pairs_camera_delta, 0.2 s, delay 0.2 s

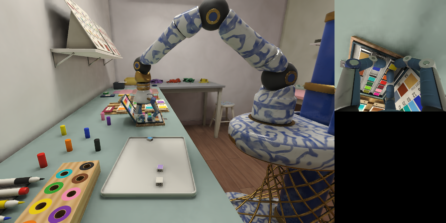R -106 44 752, 0 96 29, -100 2 -5, 21, tips 0 -19 132, 16 9 132, -16 9 132. Base. Camera 277, 0 -96 -29

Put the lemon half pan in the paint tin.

position x=-4 y=-5 z=-1 grip=-1 thumb thumb_x=+0 thumb_y=+3 thumb_z=+0 index index_x=-2 index_y=-1 index_z=+0 middle middle_x=+1 middle_y=-1 middle_z=+0 | base forward=+0 left=+0 turn_left=+0.0
